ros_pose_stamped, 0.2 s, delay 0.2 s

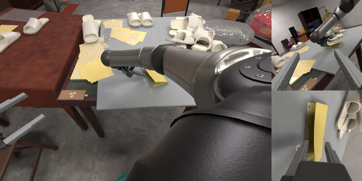R 413 -425 46, -29 -75 -60, -21 -56 80, 37. L 413 57 205, 14 -99 0, -95 -13 -28, 80. Camera 67 -49 530, 47 -40 -79, -66 -76 0
right_pose: {position: {x: 0.4133, y: -0.4250, z: 0.0457}, orientation: {x: 0.880, y: -0.159, z: -0.083, w: 0.440}}
right_gripper: {position: 0.0371}
left_pose: {position: {x: 0.4126, y: 0.0575, z: 0.2045}, orientation: {x: 0.460, y: -0.535, z: 0.596, w: 0.383}}
left_gripper: {position: 0.0800}

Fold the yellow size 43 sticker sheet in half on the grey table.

right_pose: {position: {x: 0.4114, y: -0.4251, z: 0.0307}, orientation: {x: 0.832, y: -0.148, z: -0.097, w: 0.526}}
left_pose: {position: {x: 0.4125, y: 0.0575, z: 0.2045}, orientation: {x: 0.460, y: -0.535, z: 0.596, w: 0.383}}
